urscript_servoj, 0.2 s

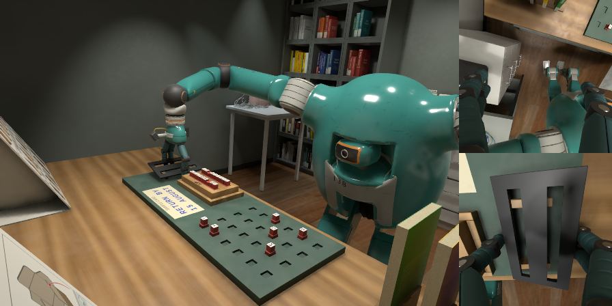R joints 141 121 -123 112 -84 79 -62, 380 -499 36, -1 0 -100, -20 -98 0, 78, tips 0 -52 145, 12 44 147, -12 44 146. L joints 150 97 -73 118 -46 115 -26, 329 277 322, 0 -1 -100, -1 -100 1, 126, tips 0 75 145, 12 -74 147, -12 -74 147. Torso joints 367. Base. Camera 1002 219 376, -75 -60 -29, -63 77 4
servoj([2.4634, 2.1118, -2.1503, 1.9596, -1.4678, 1.3799, -1.0807]) # right
rq_move(97) # right
set_thumb([0.000, -0.052, 0.145]) # right
set_index([0.012, 0.044, 0.147]) # right
set_middle([-0.012, 0.044, 0.146]) # right
servoj([2.6196, 1.6862, -1.2656, 2.0619, -0.8092, 2.0023, -0.4469]) # left
rq_move(0) # left
set_thumb([0.000, 0.075, 0.145]) # left
set_index([0.012, -0.074, 0.147]) # left
set_middle([-0.012, -0.074, 0.147]) # left
set_torso([0.367])
set_base([0.000, 0.000, 0.0000])

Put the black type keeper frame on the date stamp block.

rq_move(81) # right
set_thumb([0.000, -0.057, 0.145]) # right
set_index([0.012, 0.048, 0.147]) # right
set_middle([-0.012, 0.049, 0.146]) # right
